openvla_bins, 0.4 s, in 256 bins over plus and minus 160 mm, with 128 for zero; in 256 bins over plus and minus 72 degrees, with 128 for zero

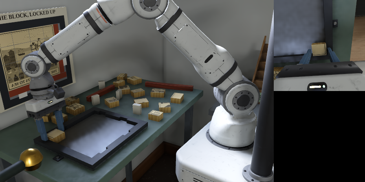R -269 131 855, 11 94 32, -56 33 -76, 56. Base. Camera 461, -4 -93 -37

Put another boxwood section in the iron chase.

133 99 121 128 130 130 130 128 128 128
